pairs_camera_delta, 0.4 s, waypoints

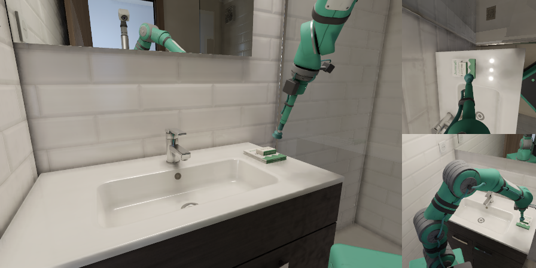R 252 7 712, -12 80 59, 55 55 -63, 40. Camera 262, -1 -98 -22

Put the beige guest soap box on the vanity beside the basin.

position x=-9 y=+35 z=+67 rotation rx=-8.1 ry=-2.9 rz=+5.3
